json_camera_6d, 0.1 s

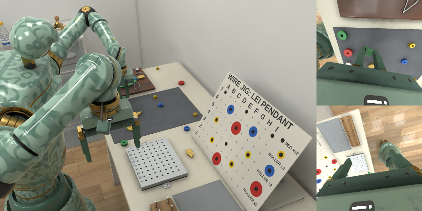R -109 105 744, 6 82 57, -94 24 -25, 110. L -159 -45 1423, 8 83 55, 99 -15 8, 25. Base. Camera 812, -5 -83 -56
{"right": {"position": [-0.109, 0.105, 0.744], "rotation": [0.344, 0.518, -0.783, -0.937, 0.240, -0.253], "gripper": 0.110}, "left": {"position": [-0.159, -0.045, 1.423], "rotation": [-0.149, -0.541, 0.828, 0.986, -0.147, 0.081], "gripper": 0.025}, "base": [0.000, 0.000, 0.000]}

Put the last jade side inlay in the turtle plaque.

{"right": {"position": [-0.110, 0.105, 0.744], "rotation": [0.344, 0.517, -0.784, -0.937, 0.240, -0.253], "gripper": 0.110}, "left": {"position": [-0.181, -0.077, 1.462], "rotation": [0.017, -0.558, 0.830, 0.994, -0.080, -0.074], "gripper": 0.016}, "base": [0.000, 0.000, 0.000]}
